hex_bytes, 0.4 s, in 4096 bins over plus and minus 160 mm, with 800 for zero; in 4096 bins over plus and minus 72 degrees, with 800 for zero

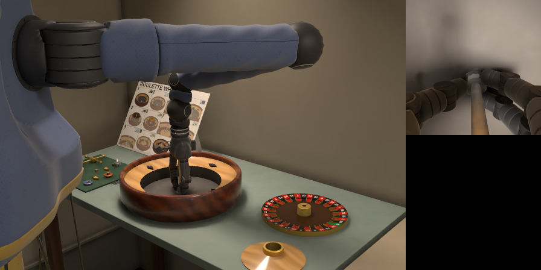R -87 682 1552, -1 100 2, -30 -2 95, 13, tips 0 -19 176, 15 18 177, -15 15 177. Base. Camera 716, -1 31 95, 100 3 0

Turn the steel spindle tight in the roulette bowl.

8107FD8047FD7F5B45FF1800800800800800800800800800800800800
